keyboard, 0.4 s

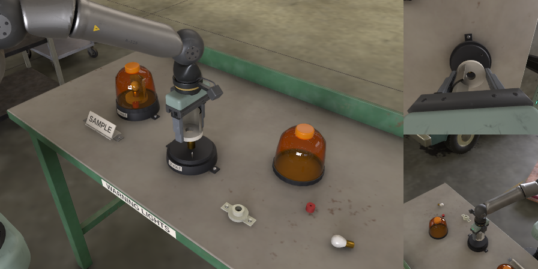R -41 571 767, -1 100 -1, -64 -1 -77, 67. Camera 662, -1 61 79, 100 2 0

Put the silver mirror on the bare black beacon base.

> f3 e1 x8
